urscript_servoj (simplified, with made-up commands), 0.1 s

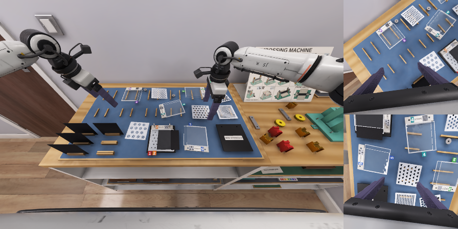R joints 92 32 -97 79 -87 85 -40, 539 -181 934, 0 -1 -100, 100 -4 0, 114. L joints 90 59 -86 92 -90 79 4, 545 313 989, 23 -13 -97, -50 -87 0, 120. Torso joints 389. Base. Head 0 50. Camera 147 0 1353, 64 0 -77, 0 -100 0
right: servoj([1.6056, 0.5500, -1.6904, 1.3866, -1.5255, 1.4868, -0.6968])
right: rq_move(27)
left: servoj([1.5765, 1.0292, -1.4990, 1.6139, -1.5770, 1.3824, 0.0644])
left: rq_move(15)
set_torso([0.389])
set_base([0.000, 0.000, 0.0000])
set_head([-0.0007, 0.8741])

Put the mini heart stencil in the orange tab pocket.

right: servoj([1.5923, 0.5495, -1.6883, 1.2740, -1.5311, 1.4781, -0.8031])
left: servoj([1.5764, 1.0292, -1.4991, 1.6131, -1.5766, 1.3826, 0.0635])
set_head([0.0016, 0.8729])
